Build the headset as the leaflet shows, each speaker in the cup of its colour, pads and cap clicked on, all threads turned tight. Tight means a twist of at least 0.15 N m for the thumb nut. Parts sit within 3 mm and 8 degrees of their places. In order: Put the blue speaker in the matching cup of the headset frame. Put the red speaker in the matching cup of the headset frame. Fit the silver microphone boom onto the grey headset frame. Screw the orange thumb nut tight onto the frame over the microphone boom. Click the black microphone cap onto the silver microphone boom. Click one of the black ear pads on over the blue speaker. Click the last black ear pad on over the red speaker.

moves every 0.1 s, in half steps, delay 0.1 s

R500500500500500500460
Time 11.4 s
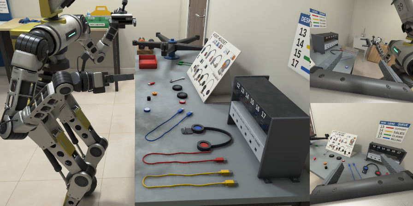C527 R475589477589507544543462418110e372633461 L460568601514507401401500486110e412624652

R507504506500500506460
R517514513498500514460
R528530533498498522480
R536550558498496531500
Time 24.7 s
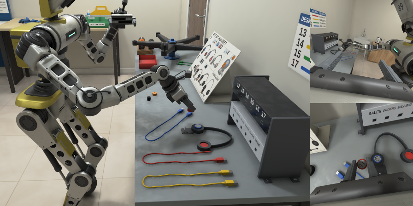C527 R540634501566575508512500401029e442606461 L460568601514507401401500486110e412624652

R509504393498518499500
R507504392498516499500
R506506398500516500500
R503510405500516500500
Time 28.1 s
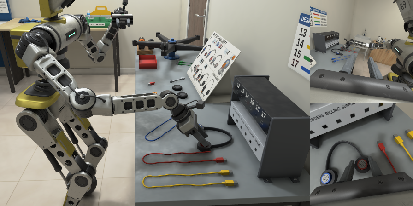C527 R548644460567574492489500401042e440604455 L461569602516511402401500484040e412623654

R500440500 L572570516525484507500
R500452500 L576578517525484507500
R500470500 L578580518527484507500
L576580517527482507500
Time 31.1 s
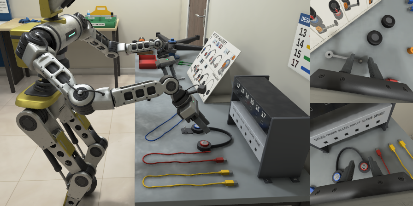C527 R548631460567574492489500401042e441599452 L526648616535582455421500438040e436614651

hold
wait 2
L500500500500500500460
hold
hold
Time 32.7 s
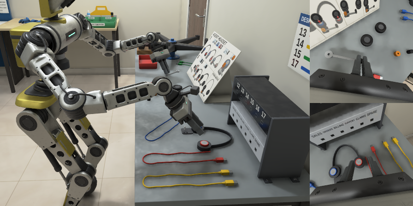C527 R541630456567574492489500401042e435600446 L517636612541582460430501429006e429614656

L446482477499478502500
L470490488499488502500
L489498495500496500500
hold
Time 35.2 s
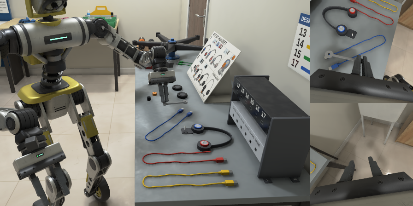C527 R434630373544574449425500434042e349601438 L510631509513582444402500478006e484615603

B500500449
B500500457
R502500501 B500500467
L501500502 B500500477
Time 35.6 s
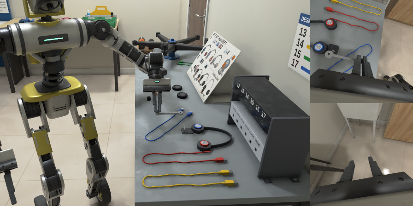C527 R406630367536574443415500447042e332601444 L502631489504582443400500494006e491615586

B500500487
R504500499 L501500502 B502500495
B511500499
B524500500
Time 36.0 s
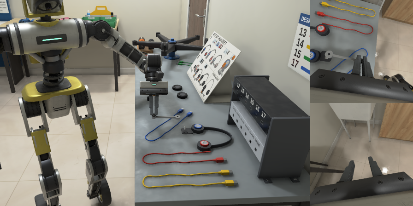C527 R397630365533574441413500451042e327601446 L499631484501582442400500498006e492615581

B538500500
R499502498 B549500500
B557500499
B560500499
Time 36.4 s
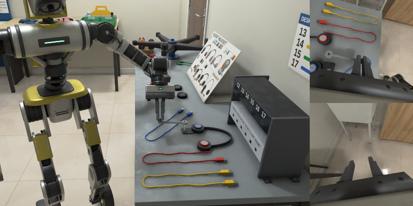C527 R405630353533574441413500451042e335601434 L506631471501582442400500498006e499615569

B560500499
B556500499
B548500500
B537500500
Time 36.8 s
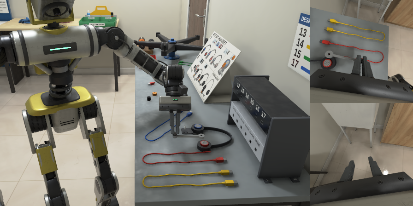C527 R417630330532574441413500451042e347601411 L519632448501582443400500499006e512615546

R499498502 B525500500
R499498502
B501500504
B498500512
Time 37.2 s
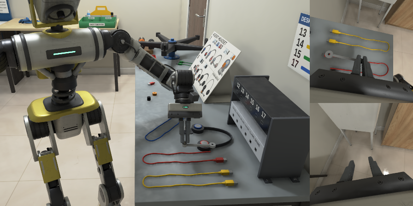C527 R423631319532574441413500451042e353601401 L525632437501582443400500499006e518615535

B500500523
R502502499 B500500533
R504500501 L502500501 B501500542
B501500550
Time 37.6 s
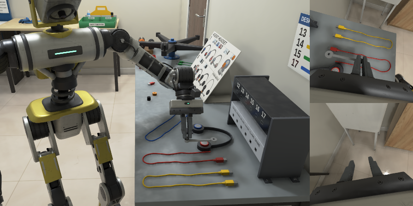C527 R434630321536574443416500446042e359601398 L528632446504582443400500492006e515615543

L501500502500498500500 B501500557
B500500564
R502498501 B500500570
B500500575
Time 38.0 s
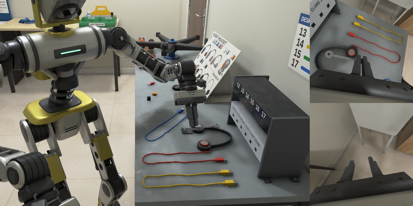C527 R465630329545574450426500432042e378601392 L537631467514582444403500475006e508615561

B500500578
B500500580
B500500580
R500500500 B500500580
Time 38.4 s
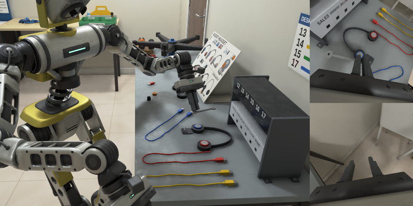C527 R505630347556574462444500417042e406601388 L542631499527582449412500453006e492615583

B500500579
B500500576
B500500572
L500500500 B500500567
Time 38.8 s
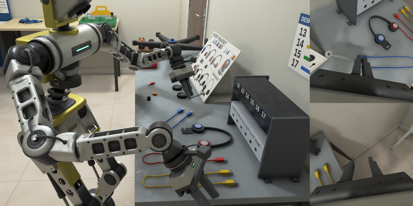C527 R540630375563574476465499406042e434601391 L540631531538582457425500433006e471615601

B500500561
R498500499 B500500554
B500500546
R499500498 L501500498 B500500537
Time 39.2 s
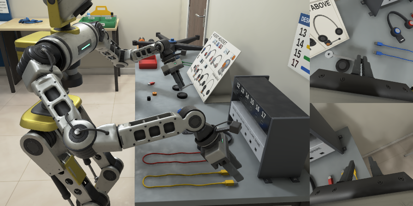C527 R560630399566574487481499402042e455601398 L534631553545582464438500422006e452615611

B500500527
R499500498 B500500518
R499500498 L501500498 B500500508
R499500498
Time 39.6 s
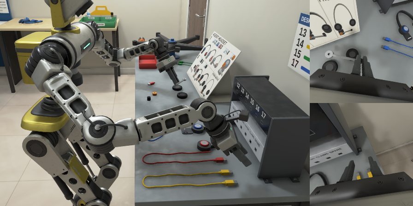C527 R570630416567574494492499400042e464601403 L528631566549582469447500416006e443615614

hold
hold
L500500500500502500500
hold
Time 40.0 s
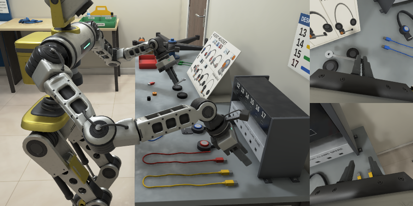C527 R570630416567574495492500400042e464601402 L528631566549582469447500415006e443615614

hold
R500500500 L502496478500494500500
L503494451500486500500
L505494422500484500500
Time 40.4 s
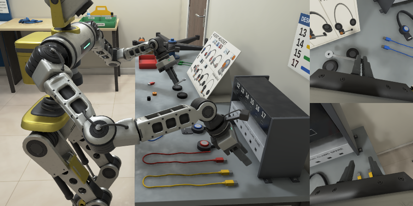C527 R570630416567574495492500400042e464601402 L528631565549582470447500415006e444615614

L508496405500482500500
L507496394500482500500
L508498390500482500500e561532409
L506498390500484500500e561518413
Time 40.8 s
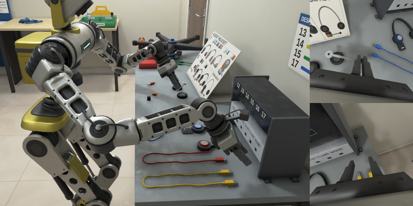C527 R570630416567574495492499400042e464601402 L529630545552582477459500409006e455621601

L506498390500484500500e567492431
L507500392500482500500e573472439
L507500392500482500500e572464435
L505500391498482501500e570460428
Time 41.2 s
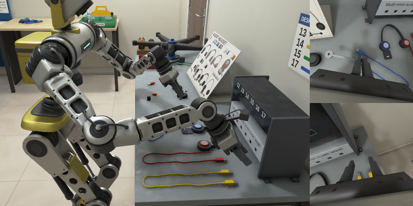C527 R570630416567574495492499400042e464600402 L531630521555582484472501404006e470621585

L505500391498482501500e565454423
L505500391500482500500e559446415
L505500391500482500500e550440408
L505502391498484499500e539438403
